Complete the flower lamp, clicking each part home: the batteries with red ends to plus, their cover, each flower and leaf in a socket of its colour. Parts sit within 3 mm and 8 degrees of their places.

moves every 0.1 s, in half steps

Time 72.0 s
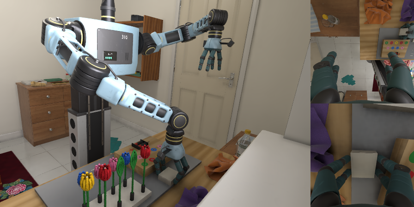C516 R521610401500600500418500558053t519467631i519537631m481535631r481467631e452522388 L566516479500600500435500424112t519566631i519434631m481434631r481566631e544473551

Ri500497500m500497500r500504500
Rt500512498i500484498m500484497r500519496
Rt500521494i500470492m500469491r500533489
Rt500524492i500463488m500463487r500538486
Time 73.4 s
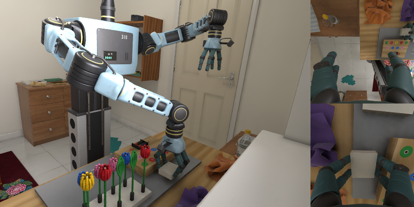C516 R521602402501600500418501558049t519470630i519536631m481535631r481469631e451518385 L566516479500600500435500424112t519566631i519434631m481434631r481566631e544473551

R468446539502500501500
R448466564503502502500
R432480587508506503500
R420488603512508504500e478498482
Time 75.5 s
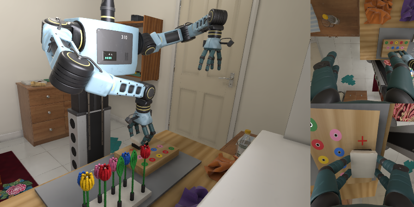C516 R490595442498599512423490563049t519470630i519536631m481535631r481469631e443520380 L566516479500600500435500424112t519566631i519434631m481434631r481566631e544473551

R498510503
R499508509
R498510510498500499500
R496514509487500498500
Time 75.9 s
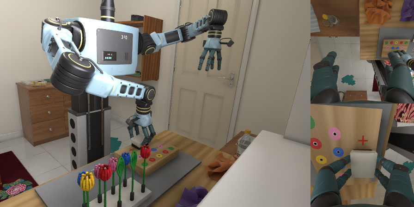C516 R490597443497599512421491561049t519470630i519536631m481535631r481469631e444521381 L566516479500600500435500424112t519566631i519434631m481434631r481566631e544473551

R495518507475500494500
R494514505477500494500
R497506505486500495500
hold
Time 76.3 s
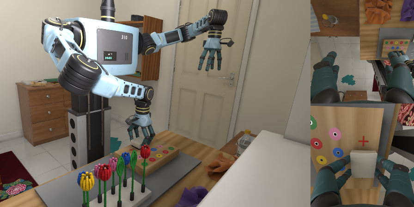C516 R490599443500600501421500562049t519470630i519536631m481535631r481469631e447521384 L566516479500600500435500424112t519566631i519434631m481434631r481566631e544473551

R497500500
hold
hold
R497510500t500521494
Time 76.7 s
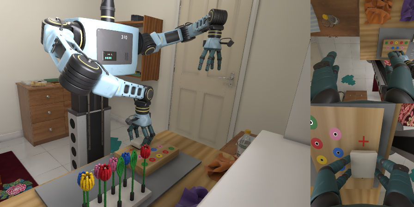C516 R490599443500600500421500562049t519470630i519536631m481535631r481469631e448521384 L566516479500600500435500424112t519566631i519434631m481434631r481566631e544473551

R497520500
R497528500
R497528500
R496526499
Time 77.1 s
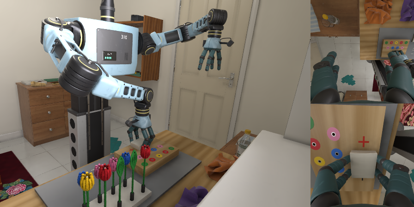C516 R490602443500600500421500562049t519470630i519535631m481534631r481469631e447522384 L566516479500600500435500424112t519566631i519434631m481434631r481566631e544473551

Rt500523493m500464487
hold
hold
R497522500
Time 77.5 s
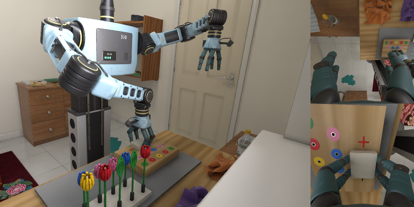C516 R490602443501600501421500562049t519470630i519535631m481534631r481469631e447522384 L566516479500600500435500424112t519566631i519434631m481434631r481566631e544473551

hold
R497524500
R497526500
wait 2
R497512500t500517496i500472494m500472493r500528492
R500500500t500506499i500490499m500490499r500510498
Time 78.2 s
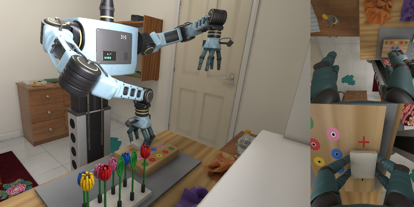C516 R490602443500600501421500562049t519470630i519536631m481534631r481469631e447522384 L565516479500600500435500424112t519566631i519434631m481434631r481566631e544473551

Rt500501500i500499500m500499500r500501500 L500500500
Rt500501500i500499500m500499500r500501500
Rt500501500i500498500m500498500r500501500
hold
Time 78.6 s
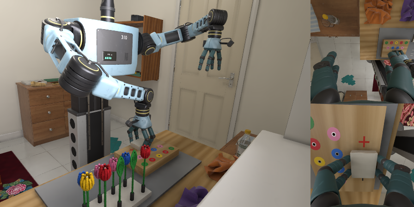C516 R490602443500600500421500562053t519469630i519538631m481537631r481467631e447522384 L566516479500600500435500424112t519566631i519434631m481434631r481566631e544473551

Rt500492500i500505500m500505500r500493500
Rt500490500r500492500
Rt500491500i500506500m500506500r500492500
Rt500497500i500500501m500501500r500497500
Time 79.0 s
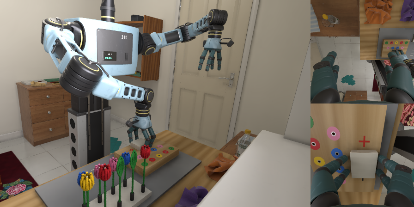C516 R490602443500600500421500562067t519459630i519543631m481542631r481460631e447523385 L566516479500600500435500424112t519566631i519434631m481434631r481566631e544473551

Rt500500501i500497500m500499500
hold
R498494499i500498500
R498484499
R498472499
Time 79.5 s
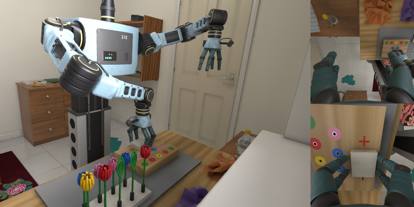C516 R490600443500600500421500562063t519460631i519540631m481540631r481460631e447522384 L566516479500600500435500424112t519566631i519434631m481434631r481566631e544473551

R497462500
R497464500
hold
hold
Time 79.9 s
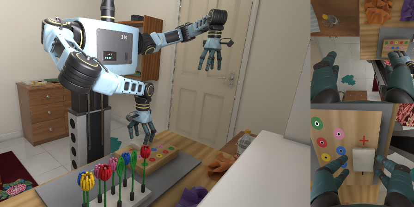C516 R490595443500600500421500562063t519460631i519540631m481540631r481460631e447520383 L566516479500600500435500424112t519566631i519434631m481434631r481566631e544473551

hold
hold
R496490492500492500500t500506500i500494500m500494500r500506500
R495480482500482500500t500512500i500488500m500488500r500512500
R493464458501464498500t500512500i500488500m500488500r500512500
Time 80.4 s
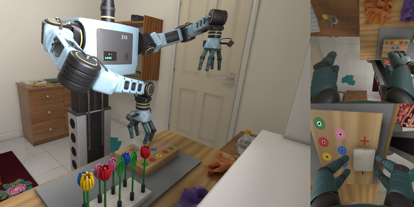C516 R490594442500600500419500559053t519465631i519535631m481536631r481464631e447519382 L566516479500600500435500424112t519566631i519434631m481434631r481566631e544473551

R489454436501448498500t500512500i500488500m500488500r500512500
R485448416500434500500t500512500i500488500m500488500r500512500
R482446407500428500500t500505500i500495500m500489500r500510500
R482448400500426500500t500505500i500495500m500495500r500504500
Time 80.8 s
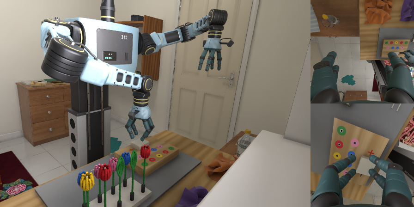C516 R489586430501600501404500529026t519479631i519522631m481522631r481478631e440510374 L566516479500600500435500424112t519566631i519434631m481434631r481566631e544473551

R482450397500424500500t500501500i500498500m500499500
R483454395498424499500t500507498i500490497m500493498r500507498
R483456395497422500500t500501500i500497500m500498500r500502500
R481460394497422500500t500506499i500492498m500492498r500508498e431456476
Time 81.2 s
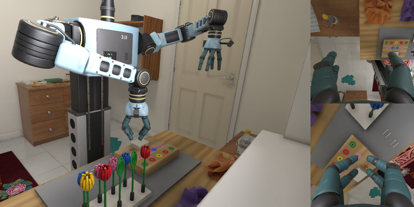C516 R486578413501600501401501487016t519484630i519516630m481517630r481483630e427502368 L566516479500600500435500424112t519566631i519434631m481434631r481566631e544473551

R483464392499422502500t500498501i500502501m500501501r500499501e435460481
R481468391500424500500m500502501e434466486
R483474392500424500500
R482482400498428499500
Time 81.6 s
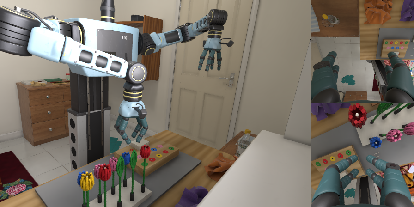C516 R484573395500600501416501446019t519482631i519517631m481517631r481483631e416496365 L566516479500600500435500424112t519566631i519434631m481434631r481566631e544474551

R485490414497436500500
R488502438497454500500
R492512463
R494514484
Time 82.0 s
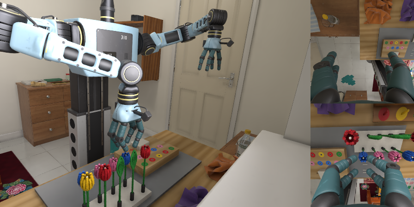C516 R482573384500600501435500424020t519482631i519518631m481518631r481482631e411495364 L566516479500600500435500424112t519566631i519434631m481434631r481566631e544474551

hold
R498502499
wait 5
R499498502
hold
hold
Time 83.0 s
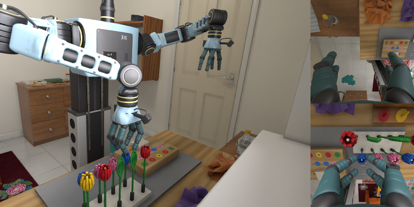C516 R482574383500600500436500423020t519482631i519518631m481518631r481482631e411496364 L566516479500600500435500424112t519566631i519434631m481434631r481566631e544474551

R500508503
R500520503
R500534503
R499542502t500506500i500495500m500495500r500505500
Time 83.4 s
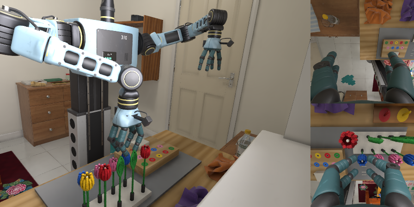C516 R482576383499600500436500423020t519482631i519518631m481518631r481482631e412497364 L566516479500600500435500424112t519566631i519434631m481434631r481566631e544474551

R499540502
R498530499m500495500
R497518500t500503499i500496499m500496499r500504499
Rt500507497i500490496m500490496r500510496
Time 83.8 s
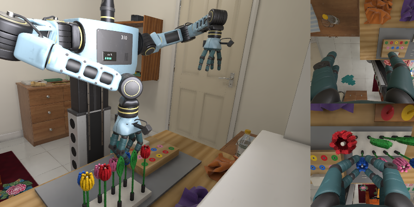C516 R482582383499600500436500423009t519488631i519513631m481513631r481487631e413499365 L566516479500600500435500424112t519566631i519434631m481434631r481566631e544474551

Rt499500500i500499500m500499500r500501500
Rt500501500i500498500m500498500r500502500
Rt500506498i500490496m500490496r500510496
Rt500512494i500482491m500481491r500519491
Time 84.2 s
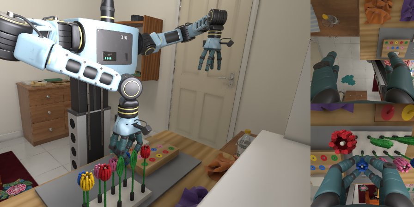C516 R482582383500600500436500423003t519490630i519510630m481510630r481490630e413499365 L566516479500600500435500424112t519566631i519434631m481434631r481566631e544474551

Rt500513493i500480489m500479489r500521489
Rt499512494i500483491m500481490r500518491
R499500502t499509496i500485493m500484492r500515492
Rm500485492
Rt500498503i500502503m500501503r500499503
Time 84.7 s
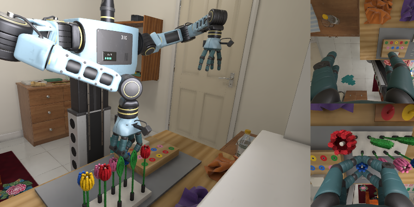C516 R482582383500600500436500423000t519494628i519505628m481505628r481494628e413499365 L566516479500600500435500424112t519566631i519434631m481434631r481566631e544474551

Rt500499503i500501503
Rt500500502m500500502r500500502
Rt500503501i500498501m500497501r500503501
Rt500505498i500493497m500492497r500508497
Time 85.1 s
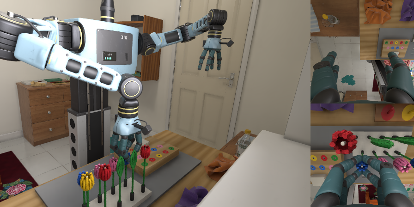C516 R482582383500600500436500423000t519493631i519507631m481507631r481493631e413499365 L566516479500600500435500424112t519566631i519434631m481434631r481566631e544474551

Rt500511494i500484491m500483491r500517491
Rt500516492i500477487m500476486r500523487
Rt500515492
R497494500
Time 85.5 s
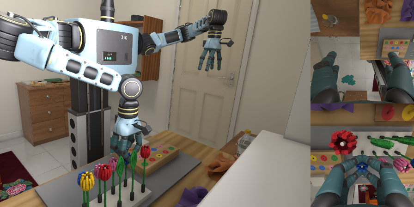C516 R482582383500600500436500423000t519495630i519505630m481505631r481494631e413499365 L566516479500600500435500424112t519566631i519434631m481434631r481566631e544474551

R497482500m500478487
R499462502
R499442504
R504438515
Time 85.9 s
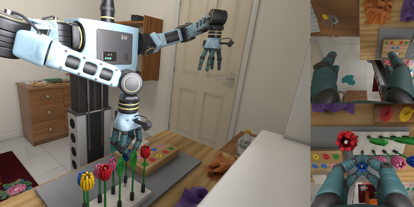C516 R482577383500600500436500423000t519495630i519505630m481505631r481494631e412498365 L566516479500600500435500424112t519566631i519434631m481434631r481566631e544474551

R510448531
R520468558e539484503
R532484586
R543492606
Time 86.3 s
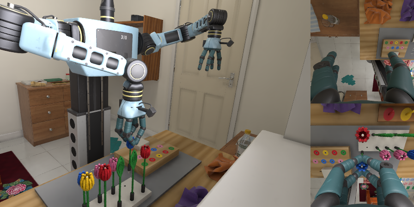C516 R485571391500600500436500423000t519495630i519505630m481505631r481494631e416495365 L566516479500600500435500424112t519566631i519434631m481434631r481566631e544473551

R549498618501500498500
R550498623
R550500623
R550498623
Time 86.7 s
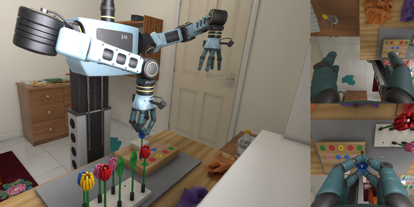C516 R494571410500600500436500423000t519495630i519505630m481505631r481494631e432496369 L566516479500600500435500424112t519566631i519434631m481434631r481566631e544473551

R550498623e606510555
R548498617e598508559
R542500603e581506555
R531500581
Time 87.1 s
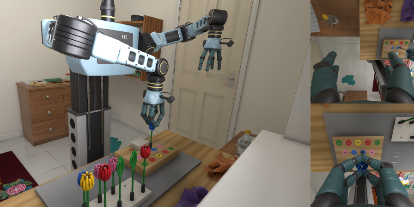C516 R502571430500600500436500423000t519495630i519505630m481505631r481494631e449497378 L566516479500600500435500424112t519566631i519434631m481434631r481566631e544473551

R520500558
R510502534
R503512517
R501514506
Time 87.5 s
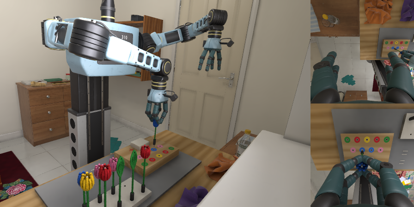C516 R505571437500600500436500423000t519495630i519505630m481505631r481494631e454498382 L566516479500600500435500424112t519566631i519434631m481434631r481566631e544473551

R499512502
hold
hold
hold
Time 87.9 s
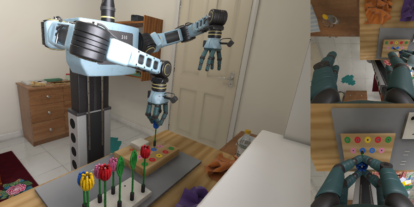C516 R506573437500600500436500423000t519495630i519505630m481505631r481494631e455499383 L566516479500600500435500424112t519566631i519434631m481434631r481566631e544473551

hold
hold
R496498499
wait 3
R495502497
R493506495
R495508497
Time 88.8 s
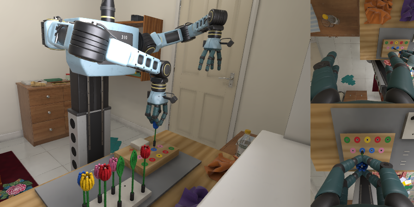C516 R505573437500600500436500423000t519495630i519505630m481505631r481494631e454499382 L566516479500600500435500424112t519566631i519434631m481434631r481566631e544473551

R496510499
R496512499
R496514499
R497512500
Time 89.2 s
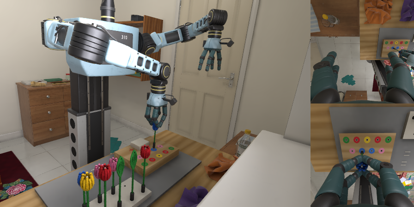C516 R505575437500600500436500423000t519495630i519505630m481505631r481494631e454500383 L566516479500600500435500424112t519566631i519434631m481434631r481566631e544473551

hold
hold
hold
hold
R497504500t499522486i500468477m500467476r500533476
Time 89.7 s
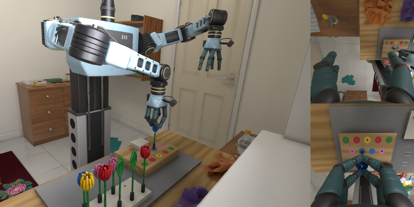C516 R505576437500600500436500423000t519495630i519505630m481505631r481495631e454501383 L566516479500600500435500424112t519566631i519434631m481434631r481566631e544473551

R497508500t499526482i500462469m500462468r500538469
R497510500t500517489i500472481m500472480r500528480
Rt500499498i500495495m500495495r500505495
Rt500486501i500513500m500513500r500487500
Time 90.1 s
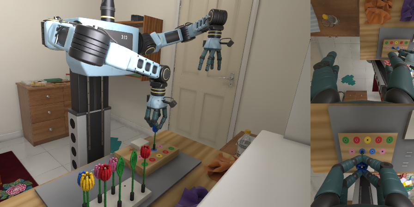C516 R505577437500600500436500423000t519493629i519505629m481506630r481494630e455501383 L566516479500600500435500424112t519566631i519434631m481434631r481566631e544473551

Rt500486502i500515502m500515501r500485501
Ri500515503
Ri500511502m500510501
Rt500498500i500508501m500507501
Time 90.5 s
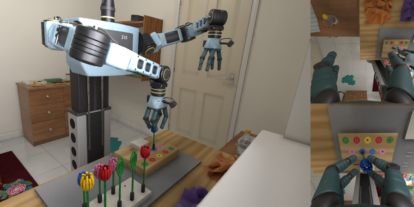C516 R505578437500600500436500423023t519481631i519520631m481520631r481481631e455502383 L566516479500600500435500424112t519566631i519434631m481434631r481566631e544473551

R496496499i500506500m500505500r500499500
R496488499i500501500m500501500
R497476500i500497500m500498500
R497464500
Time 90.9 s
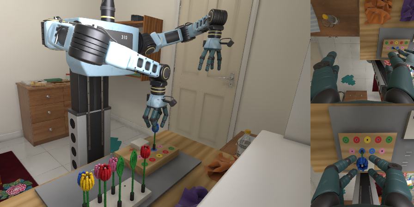C516 R505575437500600500436501423025t519480631i519522632m481521631r481480631e454501383 L566516479500600500435500424112t519566631i519434631m481434631r481566631e544473551

R497458500t500505500i500494500m500495500r500505500
R491466506i500494500m500494500
R485480511t500505500i500494500m500494500r500505500
R478492514t500506500i500494500m500494500r500505500
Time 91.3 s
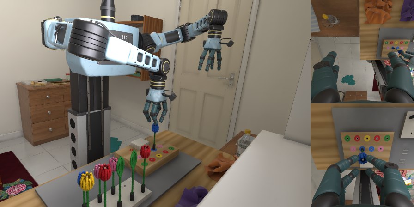C516 R504570438500600500436501423014t519485631i519515632m481515631r481485631e454498382 L566516479500600500435500424112t519566631i519434631m481434631r481566631e544473551

R477498516t500505500i500494500m500494500r500505500
R481502513t500506500i500494500m500494500r500505500
R486504510t500506500i500494500m500494500r500505500
R492512504t500506500i500494500m500494500r500505500
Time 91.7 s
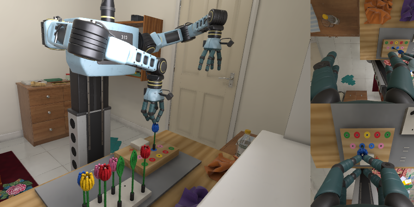C516 R501571440500600500436500423000t519493631i519509632m481509631r481491631e454498382 L566516479500600500435500424112t519566631i519434631m481434631r481566631e544473551

R494520501i500495500m500495500r500505500
R497526500t500501500i500497499m500498500r500501500
R496532499t500512494i500483491m500484491r500516492
Rt500524485i500466476m500467476r500533477
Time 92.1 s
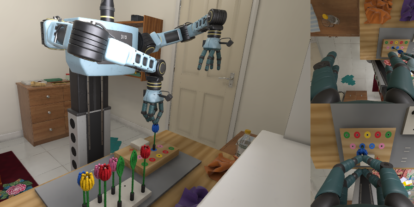C516 R501572441502600500436501423000t519495630i519506630m481505631r481494631e454499382 L565516479500600500435500424112t519566631i519434631m481434631r481566631e544473551

R497530498t500532475i500456458m500457458r500543459
Rt500532476i500456459
hold
hold
R498512499t500530477i500458461m500459460r500541461
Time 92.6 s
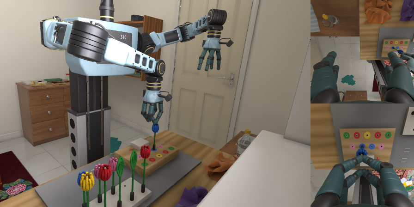C516 R501573440502600499436501423000t519496630i519505630m481504630r481495630e454499382 L565516479500600500435500424112t519566631i519434631m481434631r481566631e544473551

R496496495t500522485i500467474m500468473r500532474
R491480484t500502497i500490494m500491493r500509493
R483466466t500488501i500511501m500511500r500490500
R469466437t500487501i500513501m500513501r500487501
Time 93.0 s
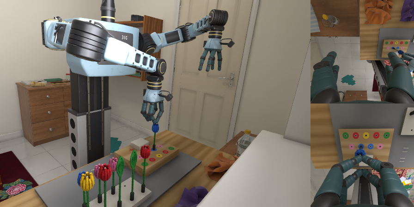C516 R501571438501600500436500423000t519492629i519506629m481506629r481493629e452498381 L566517479500600500435500424112t519566631i519434631m481434631r481566631e544473551

R457478409t500490502m500512502r500489502
R447496384i500507501
R443504372
R442510367
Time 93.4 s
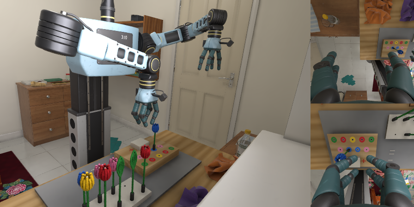C516 R493568421501600501436501423018t519482631i519517631m481517631r481483631e437496371 L566516479500600500435500424112t519566631i519434631m481434631r481566631e544473551

R442512367e390488462
R442512367e389490471
R441510368
R442510367
